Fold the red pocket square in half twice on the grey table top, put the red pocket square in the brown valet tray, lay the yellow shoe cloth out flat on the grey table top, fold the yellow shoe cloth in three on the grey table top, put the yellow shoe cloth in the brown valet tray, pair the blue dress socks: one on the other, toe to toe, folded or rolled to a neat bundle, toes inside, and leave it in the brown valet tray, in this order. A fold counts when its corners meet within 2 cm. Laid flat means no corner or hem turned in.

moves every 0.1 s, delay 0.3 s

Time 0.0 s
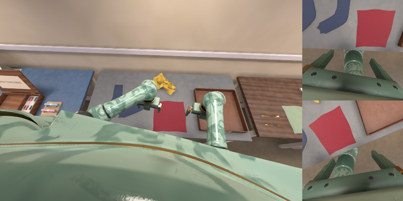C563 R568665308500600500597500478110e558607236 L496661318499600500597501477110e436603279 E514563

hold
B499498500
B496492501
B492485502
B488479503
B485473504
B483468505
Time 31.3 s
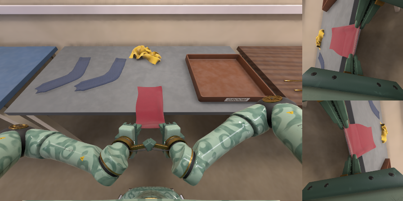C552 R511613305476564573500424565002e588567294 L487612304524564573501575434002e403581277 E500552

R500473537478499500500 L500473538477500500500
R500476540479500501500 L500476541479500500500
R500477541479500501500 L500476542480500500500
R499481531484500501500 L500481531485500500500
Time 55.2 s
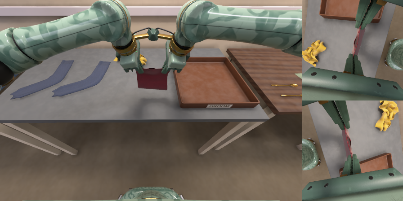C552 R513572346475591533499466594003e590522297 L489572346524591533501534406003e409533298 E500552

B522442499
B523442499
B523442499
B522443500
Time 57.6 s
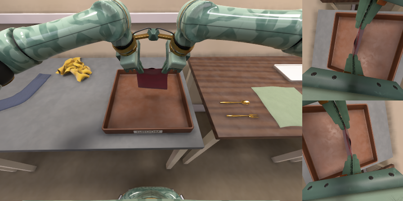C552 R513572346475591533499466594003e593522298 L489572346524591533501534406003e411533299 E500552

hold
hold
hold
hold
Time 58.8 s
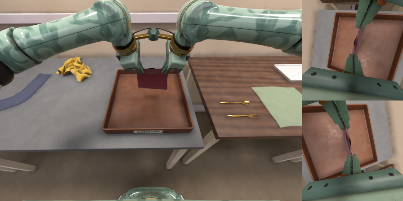C552 R513572346475591533499466594003e593522298 L489572346524591533501534406003e411533299 E500552

R519502550500499500500 L519502550
R518501549 L518501548
R517502546 L518501546502499499500
R514504536 L514503536
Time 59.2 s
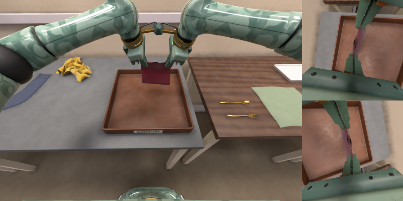C552 R518573360475591532499466594003e590525300 L494572360523592532501533406003e422534303 E500552

R509504524 L509504524
R506504517501500500500 L506504518
R506504516 L507503518
R506508514 L507507514
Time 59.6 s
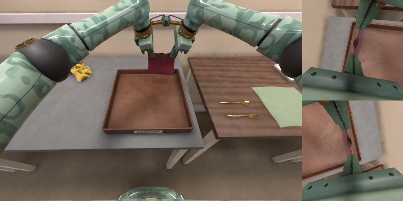C552 R525574379475592532498467594003e581529303 L501574379524591533502533406003e443534305 E500552

R504518503 L504518503501499501500
R501527492 L501528492
R500530485501500500500e521512495 L499531484
R500529476502500500500 L500530475502500499500
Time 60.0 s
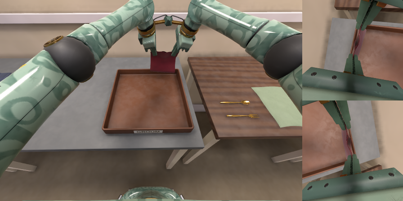C552 R527577386475591532498467594003e575532305 L504577386524591533502534406003e460532302 E500552

R501528468504500500500 L500529468504501499500e454523502
R501529466507500500500 L500530465507501500500e458520498
R501530468510500500500 L500531466508500500500
R501532468510500500500 L501531467509500500500
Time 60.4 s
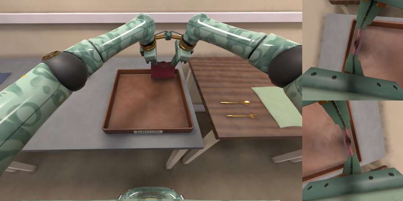C552 R528589380476591534498464593003e584537302 L505589380523590536503537407003e446542304 E500552

R500531468510500501500 L501531467510501500500
R500530468511499501500 L501531467511501500500
R500526471510499500510 L501527471509500500510
R500514482506500500508 L501515482505500500508
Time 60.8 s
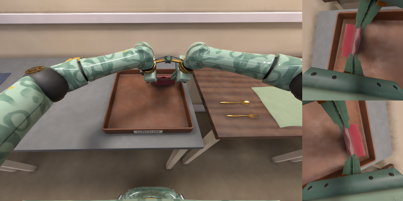C552 R528603367476585546498452588003e597543297 L505602366523585547502548412003e431551302 E500552

R500503492502500500519 L499504492502500500516
R500499496 L499499496
R500500495496500500500 L500499494496500500500
R501501491484500499500 L500500491483500500500
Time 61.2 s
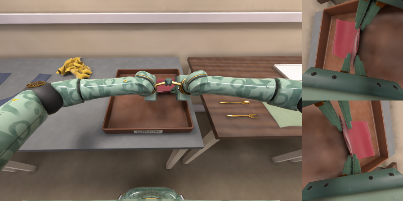C552 R528613355474579556498441581003e604551291 L505613355523579558502559419011e425560299 E500552

R500502488472500499500 L500501489472500500500
R500501486467500499500 L500502487468500500500
R499494487470500500500 L501495488471500500500
R498476493483499501500 L501476493483500500500
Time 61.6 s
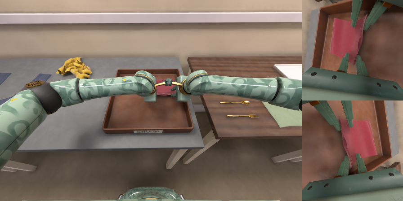C552 R529613353475584549498449586022e604549292 L505613352523584550502551414022e425558300 E500552

R498463503495499501523 L501464503495500500522
R500468520502500500500 L499469520502500500500
R500481535505500500536 L499480536505500500539
R499491545506500500500 L499490545507500500500
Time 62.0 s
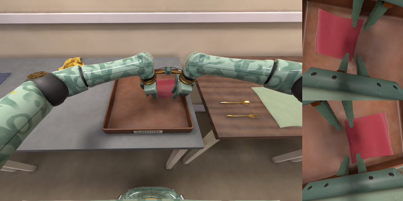C552 R528610348475596514498485599022e598542296 L505610348523596515502515401022e431552302 E500552

R499495541506500500500 L500494541507500500500
R499497523505500500500 L500497523505500500500
R500498507 L500498507
L500499500
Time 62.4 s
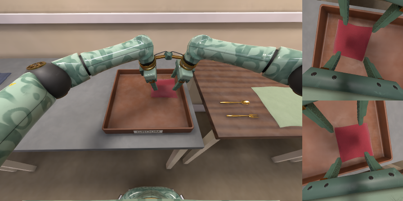C552 R528601362475595519498480598070e592539299 L505600361524595520502520402070e436547304 E500552

hold
hold
hold
R500498500
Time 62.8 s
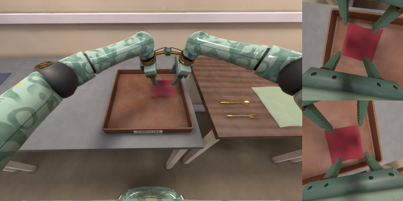C552 R528600368475594523498476597070e589540301 L505599367523594524502524403070e440547304 E500552

hold
hold
hold
R507488485e516488494 L485488485
R514477471 L471477471
